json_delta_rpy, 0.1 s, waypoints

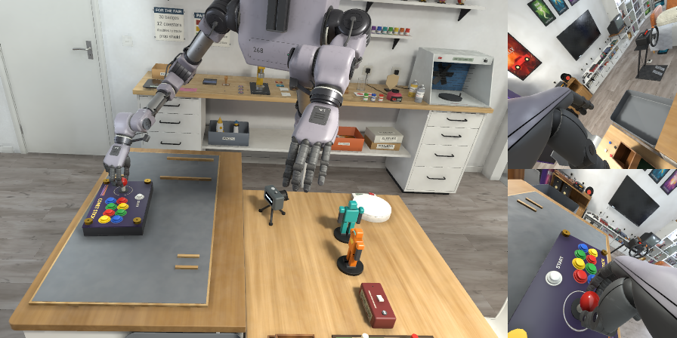R 330 -477 977, -1 1 -100, 98 19 -1, 28, tips 15 26 124, 22 69 125, 5 69 125, -12 41 59, -27 39 53. L 589 256 1362, 0 0 -100, -100 0 0, 96, tips 15 12 123, 26 -105 124, 5 -106 125, -16 -106 122, -40 -102 103. Base. Camera 1241 411 1723, -81 -32 -48, -40 91 7

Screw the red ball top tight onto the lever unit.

{"right": {"position": {"x": 1.4, "y": -0.7, "z": 0.9}, "rotation": {"roll": -0.8, "pitch": -0.7, "yaw": -11.5}, "grip": 0.14, "thumb": {"thumb_x": 0.8, "thumb_y": 5.7, "thumb_z": -1.2}, "index": {"index_x": 0.0, "index_y": -4.5, "index_z": -0.9}, "middle": {"middle_x": 0.0, "middle_y": -2.5, "middle_z": -0.7}, "ring": {"ring_x": 0.2, "ring_y": -0.5, "ring_z": 0.8}, "little": {"little_x": 0.3, "little_y": -0.9, "little_z": 1.6}}, "left": {"position": {"x": 0.0, "y": -0.2, "z": -0.1}}, "base": {"forward": 0.0, "left": 0.1, "turn_left": 0.0}}
